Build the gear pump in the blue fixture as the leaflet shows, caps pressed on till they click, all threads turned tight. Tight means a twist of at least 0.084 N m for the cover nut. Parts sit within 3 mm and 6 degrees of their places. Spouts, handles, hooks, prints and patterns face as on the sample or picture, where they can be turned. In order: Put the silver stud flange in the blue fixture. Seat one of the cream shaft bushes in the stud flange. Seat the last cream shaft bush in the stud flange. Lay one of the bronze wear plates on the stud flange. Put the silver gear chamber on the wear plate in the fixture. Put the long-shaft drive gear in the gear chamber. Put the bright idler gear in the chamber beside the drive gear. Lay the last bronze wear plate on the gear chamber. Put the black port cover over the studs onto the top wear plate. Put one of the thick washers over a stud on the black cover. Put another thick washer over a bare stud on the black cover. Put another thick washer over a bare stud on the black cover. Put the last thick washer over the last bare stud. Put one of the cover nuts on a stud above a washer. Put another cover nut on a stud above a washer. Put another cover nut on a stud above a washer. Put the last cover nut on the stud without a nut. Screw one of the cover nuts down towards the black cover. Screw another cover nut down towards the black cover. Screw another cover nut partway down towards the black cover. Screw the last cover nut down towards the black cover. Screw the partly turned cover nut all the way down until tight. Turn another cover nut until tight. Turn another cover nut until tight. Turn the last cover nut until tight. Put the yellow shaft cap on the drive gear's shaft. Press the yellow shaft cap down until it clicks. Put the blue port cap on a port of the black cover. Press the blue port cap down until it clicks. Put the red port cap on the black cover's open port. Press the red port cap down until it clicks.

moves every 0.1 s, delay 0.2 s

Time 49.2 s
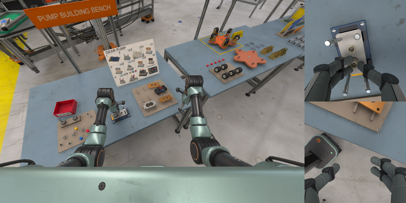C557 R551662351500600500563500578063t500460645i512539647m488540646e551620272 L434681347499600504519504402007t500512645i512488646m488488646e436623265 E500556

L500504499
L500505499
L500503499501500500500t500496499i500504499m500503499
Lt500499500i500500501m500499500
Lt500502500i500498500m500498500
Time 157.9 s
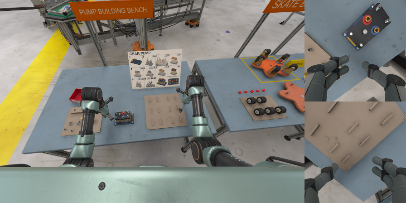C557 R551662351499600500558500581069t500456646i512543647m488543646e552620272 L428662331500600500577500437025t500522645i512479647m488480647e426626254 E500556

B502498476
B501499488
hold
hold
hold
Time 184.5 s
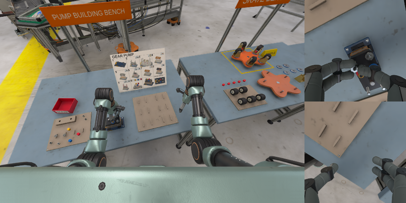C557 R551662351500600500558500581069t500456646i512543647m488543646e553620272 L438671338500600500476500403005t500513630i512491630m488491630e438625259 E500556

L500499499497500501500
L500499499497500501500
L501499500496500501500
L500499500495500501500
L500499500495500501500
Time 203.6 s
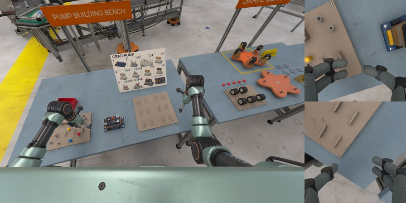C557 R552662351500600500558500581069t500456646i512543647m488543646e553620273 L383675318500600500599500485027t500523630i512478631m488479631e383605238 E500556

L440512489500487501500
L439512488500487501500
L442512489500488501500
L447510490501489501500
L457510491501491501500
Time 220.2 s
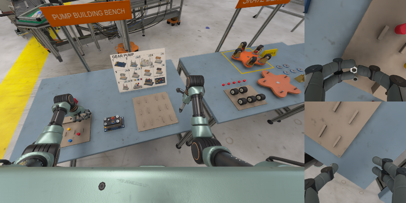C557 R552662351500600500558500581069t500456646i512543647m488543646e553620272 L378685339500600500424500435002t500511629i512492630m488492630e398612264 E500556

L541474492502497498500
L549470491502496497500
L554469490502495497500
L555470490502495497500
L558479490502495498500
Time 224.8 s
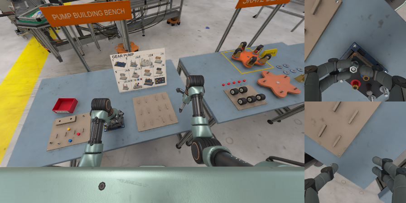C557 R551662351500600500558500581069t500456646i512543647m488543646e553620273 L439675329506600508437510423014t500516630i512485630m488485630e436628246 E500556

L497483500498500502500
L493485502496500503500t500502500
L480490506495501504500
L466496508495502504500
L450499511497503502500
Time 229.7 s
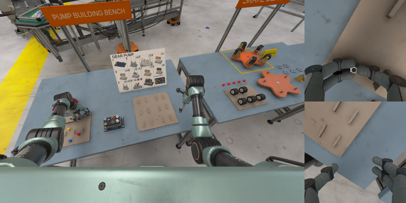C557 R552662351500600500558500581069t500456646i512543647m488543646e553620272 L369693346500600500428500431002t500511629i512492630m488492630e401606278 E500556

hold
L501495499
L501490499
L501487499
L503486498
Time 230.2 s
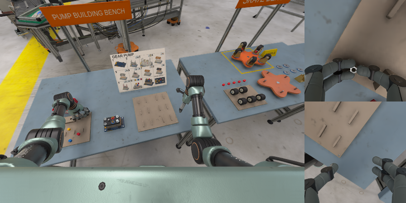C557 R552662351500600500558500581069t500456646i512543647m488543646e553620272 L369691346500600500428500431002t500511629i512492630m488492631e400606277 E500556

L506484498
L510484497501499500500
L520483497501496499500
L532482494501493499500
L545478493502491498500
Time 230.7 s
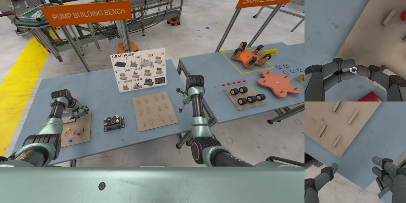C557 R552662351500600500558500581069t500456646i512543647m488543646e553620272 L374684345501600501429501429002t500511629i512492630m488492631e399609271 E500556

L554475492502489498500
L559473492502489498500
L560474492502489498500
L560478491502488498500
L561484491501487499500
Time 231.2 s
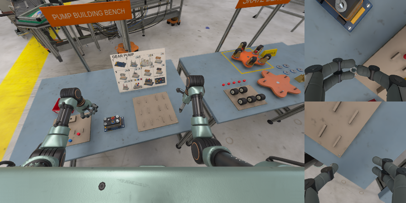C557 R552662351500600500558500581069t500456646i512543647m488543646e553620273 L403671342503600505445506417002t500511629i512492630m488492631e405617260 E500556

L564490491501487499500t500497499i500503498m500503498
L564495492500488499500
L556499492500489500500
L547501493500490500500
L528506495
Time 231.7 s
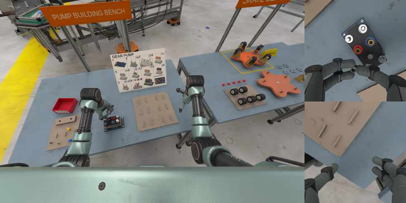C557 R551662351500600500558500581069t500456646i512543647m488543646e552620273 L431668338502600507463507408002t500511629i512492630m488492630e429626256 E500556

L512511497
L501509499
hold
hold
hold
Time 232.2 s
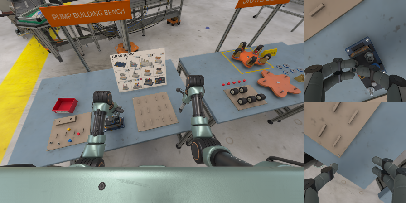C557 R552662351500600500558500581069t500456646i512543647m488543646e553620272 L438671337502600507467507406002t500511629i512492630m488492630e437627254 E500556

hold
L500500499501500500500
L499501500502500500500
L499503500
L500504500
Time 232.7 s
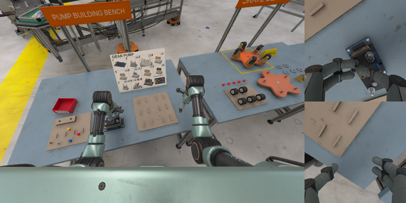C557 R551662351500600500558500581069t500456646i512543647m488543646e552620272 L438672338502600509467509406002t500511629i512492630m488492630e436627254 E500556

L500505499
L501505499501500500500t500498500
L500503499t500499500i500501500m500501500
Lt500501500i500499500m500499500
L500499499t500502499i500498500m500498500
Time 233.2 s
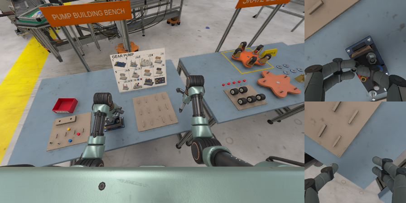C557 R551662351500600500558500581069t500456646i512543647m488543646e553620272 L438674338502600509467510406002t500511629i512492630m488492631e437627253 E500556

Lt500503500i500496500m500497500
Lt500504500i500495500m500496500
Lm500496500
Li500497500m500496500
Li500498500
hold
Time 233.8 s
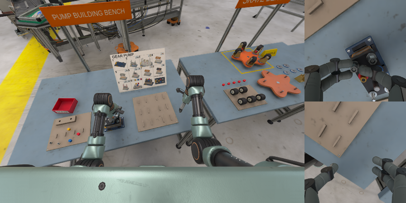C557 R551662351500600500558500581069t500456646i512543647m488543646e553620273 L438674338502600509467510406012t500516629i512486631m488486631e437627253 E500556

hold
hold
hold
hold
L499500499
hold
hold
L500499499
Lt500501501
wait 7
L500493499
L499487498t500503500i500497500m500498500
L495484498498500501500
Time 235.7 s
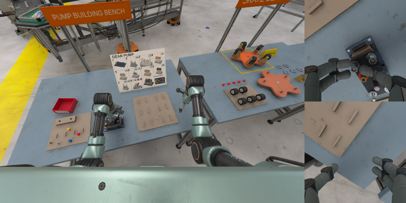C557 R551662351500600500558500581069t500456646i512543647m488543646e552620272 L438674338502600509467509406014t500516630i512485631m488485631e436627253 E500556

L489487495495500501500m500498500
L477491490494501501500
L463496484494502501500
L450499477496502501500
L442501473498502500500
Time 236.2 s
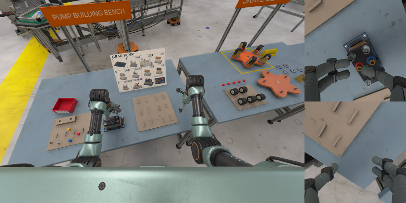C557 R551662351500600500558500581069t500456646i512543647m488543646e552620272 L429668334500600502466502406019t500519630i512482631m488483631e427626254 E500556

L441504472500502500500
L441508472500502500500
L443512473500502500500
L442514473500502500500
L442515474500502500500
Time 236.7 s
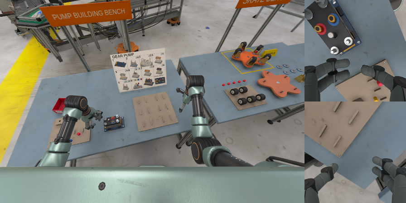C557 R552662351500600500558500581069t500456646i512543647m488543646e553620273 L399672321500600500462500407019t500519630i512482631m488483631e395615241 E500556

L442515473500502500500
L443515473500503500500
L443514473
L444514474500502500500
L444514474500502501500
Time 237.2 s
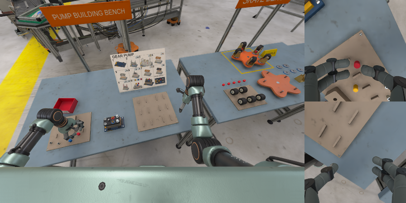C557 R552662351500600500558500581069t500456646i512543647m488543646e553620273 L373679309501600500459500409019t500519630i512482631m488483631e375597232 E500556

L449513476500502501500
L457512479501502501500
L473511486
L487511492
L497507497500500500500
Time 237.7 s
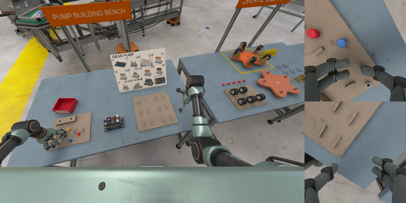C557 R552662351500600500558500581069t500456646i512543647m488543646e553620273 L347687297500600500456501410019t500519630i512482631m488483631e371591231 E500556

L501502499
hold
hold
hold
hold
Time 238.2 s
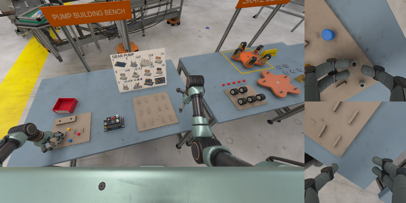C557 R552662351500600500558500581069t500456646i512543647m488543646e553620273 L345689297500600500456501410019t500519630i512482631m488483631e373593232 E500556

L502498499
hold
hold
L501498499
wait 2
L502502498500499500500
L503506498500498500500
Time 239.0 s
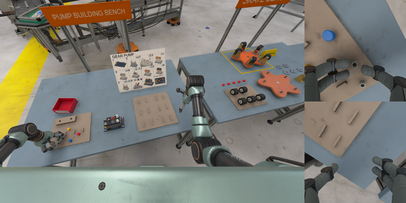C557 R552662351500600500558500581069t500456646i512543647m488543646e553620273 L345689297500600500456501410019t500519630i512482631m488483631e372592232 E500556

L503508498
L502506499
L500503499
hold
hold
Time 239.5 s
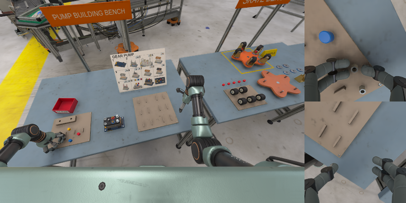C557 R552662351500600500558500581069t500456646i512543647m488543646e553620273 L346693296500600500458500409019t500519629i512482631m488483631e374595232 E500556

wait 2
Lt500495500i500504500m500504500
Lt500494500i500505500m500505500
Li500505500m500505500
Lt500496500i500505500m500505500
Li500505500m500505500
Lt500497500i500505500m500505500
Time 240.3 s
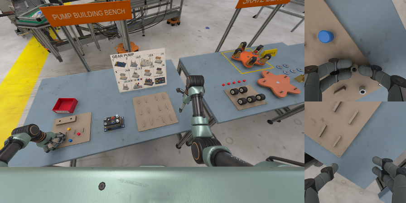C557 R552662351500600500558500581069t500456646i512543647m488543646e553620273 L345693296500600500457500409008t500513629i512488631m488488631e374595233 E500556

Lt500497500i500505500m500505500
Lt500502500i500501500m500505500
L501500499t500499499i500501499m500501499
Lt500497497i500502498m500501498
L501499498
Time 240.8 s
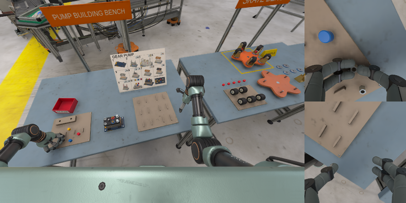C557 R552662351500600500558500581069t500456646i512543647m488543646e553620273 L345693296500600500457501410003t500513630i512491631m488493631e374595233 E500556

Lt500496498i500503499m500502499
hold
Lt500497499
hold
L501498500
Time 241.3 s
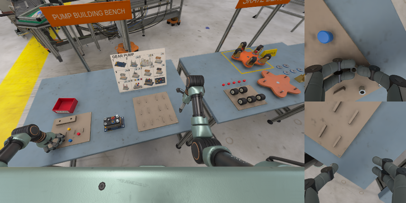C557 R552662351500600500558500581069t500456646i512543647m488543646e553620273 L346693296500600500457501409002t500511628i512492630m488492630e374595232 E500556

L501495500
L501490499
L501487499
L502485499
L504487500501500500500
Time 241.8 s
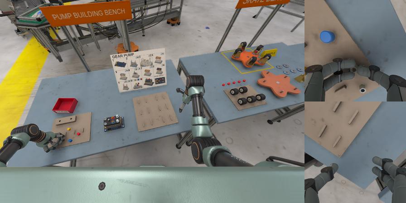C557 R552662351500600500558500581069t500456646i512543647m488543646e553620273 L346690296500600500457500409002t500511629i512492631m488492630e373593231 E500556

L507488502502499499500
L514490506504498498500
L523489510505498498500
L538488517503497499500
L550485524501497499500
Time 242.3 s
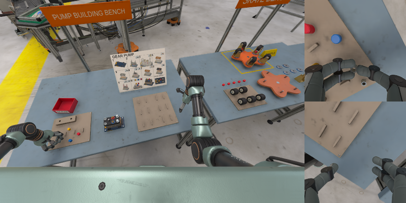C557 R552662351500600500558500581069t500456646i512543647m488543646e553620273 L351685299502600505459505409002t500511629i512492631m488492630e369587229 E500556

L558484528500496500500
L558483528500496500500
L558483528501495500500
L556484527501495500500
L556484527500496500500
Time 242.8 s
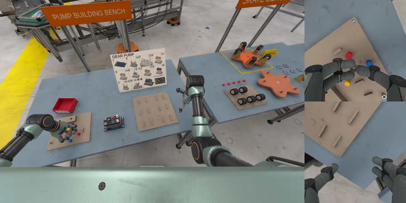C557 R552662351500600500558500581069t500456646i512543647m488543646e553620273 L378677313502600506466507406002t500511629i512492631m488492630e377599232 E500556

L557484528500496500500
L558484529500496500500
L558485528500496500500
L551489524500496500500
L542495519500497500500
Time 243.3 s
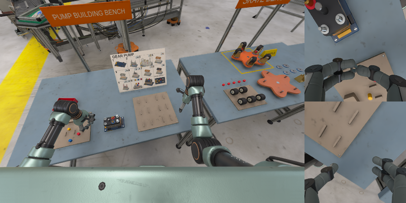C557 R552662351500600500558500581069t500456646i512543647m488543646e553620273 L404670326502600507472507404002t500511629i512492631m488492630e402619244 E500556

L525504511500498500500
L511509504
L502508500
hold
hold
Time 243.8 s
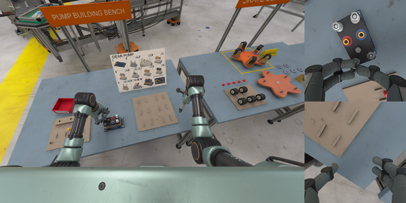C557 R551662351500600500558500581069t500456646i512543647m488543646e552620272 L418671333501600506476506403002t500511629i512492631m488492630e416624250 E500556

hold
hold
hold
hold
L499499499
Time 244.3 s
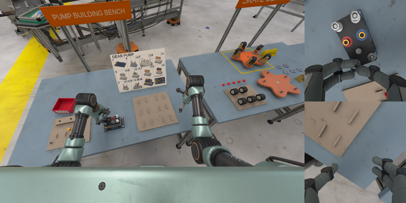C557 R551662351500600500558500581069t500456646i512543647m488543646e553620273 L418671333501600506476507403002t500511629i512492631m488492630e416624250 E500556

hold
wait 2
L500500499501500500500
L500500498502500499500
L500501497503500498500
L500501497503500498500
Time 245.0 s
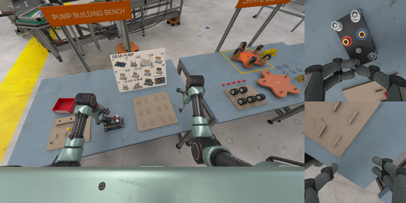C557 R551662351500600500558500581069t500456646i512543647m488543646e553620272 L418672333501600507476507403002t500511629i512492631m488492630e415624250 E500556

L500502498503500499500
L500503498502500499500
L500505498
L500505499
L500504499t500498499i500502499m500502499
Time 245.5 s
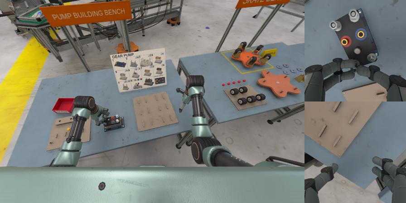C557 R552662351500600500558500581069t500456646i512543647m488543646e553620273 L418673333504599511476512404002t500511629i512492631m488492630e413624247 E500556

Lt500499500i500501500m500501500
L500500499t500502500i500499500m500499500
Lt500503500i500497500m500497500
Lt500504500i500496500m500496500
Lt500504500i500496500m500495500
Lt500502500i500496500
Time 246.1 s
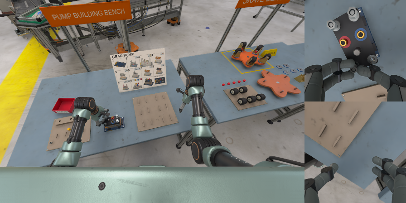C557 R551662351500600500558500581069t500456646i512543647m488543646e553620273 L418675333504599511476512404005t500513629i512490631m488490630e414624247 E500556

Li500497500m500498500
Lm500498500
hold
Lt500501501
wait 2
L500493499
L500487499t500503500i500497500m500497500
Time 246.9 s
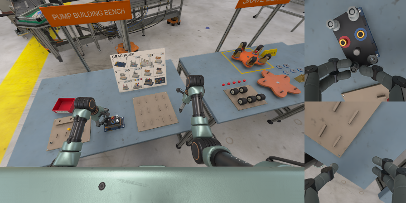C557 R551662351500600500558500581069t500456646i512543647m488543646e553620273 L418675333504599511476512404014t500516629i512485631m488485631e414624247 E500556

L499483499498499501500
L497485498496499502500t500502500
L492490496493496503500
L485496493491492503500
L468502486493486502500
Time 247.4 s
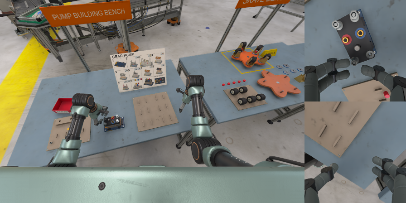C557 R551662351500600500558500581069t500456646i512543647m488543646e553620273 L416669332502600506478507403019t500519629i512483631m488482631e413623250 E500556

L451507479497481501500
L441510474499478500500
L441511473500477499500
L441512474500477500500
L442512475501477500500
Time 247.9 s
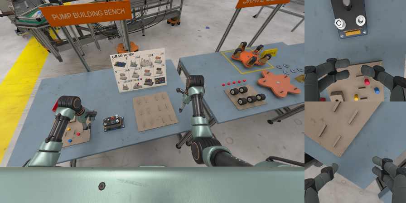C557 R552662351500600500558500581069t500456646i512543647m488543646e553620273 L393672322500600500511500401019t500519629i512482631m488482631e393613243 E500556

L442512475501477500500
L443512475500477500500
L443512475500477500500
L444512475500477501500
L442512474500477501500
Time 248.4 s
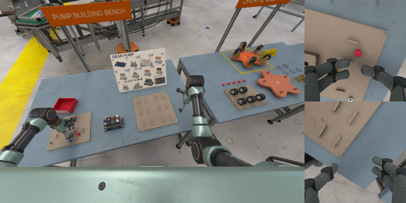C557 R552662351500600500558500581069t500456646i512543647m488543646e553620273 L363679310500600500549500413019t500519629i512482631m488482631e375597235 E500556

L445511475500478500500
L450510477500480500500
L458509481501483501500
L475510488501490501500
L488510494500495501500
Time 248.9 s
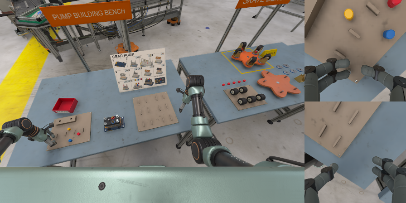C557 R552662351500600500558500581069t500456646i512543647m488543646e553620273 L335686298500600500579500439019t500519629i512482631m488482631e372592237 E500556

L497507497
hold
hold
hold
L501498499
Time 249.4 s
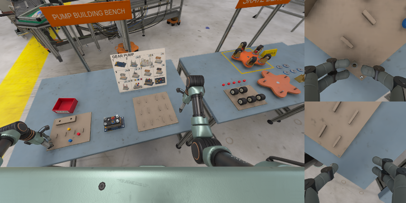C557 R552662351500600500558500581069t500456646i512543647m488543646e553620273 L333689297500600500580500440019t500519629i512482631m488482631e373594239 E500556

hold
hold
L502497499
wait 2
L501499499
L501500499
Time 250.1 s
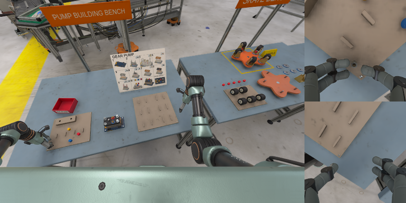C557 R552662351500600500558500581069t500456646i512543647m488543646e553620273 L333688297500600500580500440019t500519629i512482631m488482631e373594238 E500556

L501503499500501500500
L501506499500502500500
L501508499500502500500
L501508499
L501504499
hold
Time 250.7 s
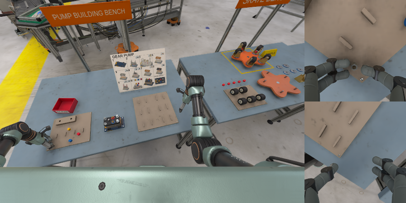C557 R552662351500600500558500581069t500456646i512543647m488543646e553620273 L333692297500600500579500439019t500519629i512482631m488482631e375597241 E500556

hold
L501499499
Lt500495500i500504500m500504500
Lt500494500i500505500m500505500
Li500505500m500505500
Lt500496500i500505500m500505500
